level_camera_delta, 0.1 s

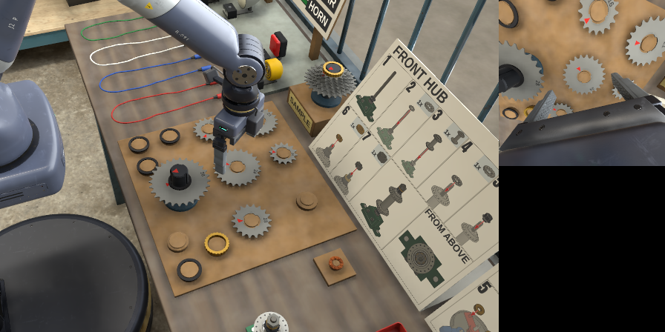R 25 756 666, 0 100 0, 51 0 86, 110. Base. Camera 828, 5 77 63, 100 -7 0

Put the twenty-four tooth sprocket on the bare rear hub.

R505523503500494500500 B500500500
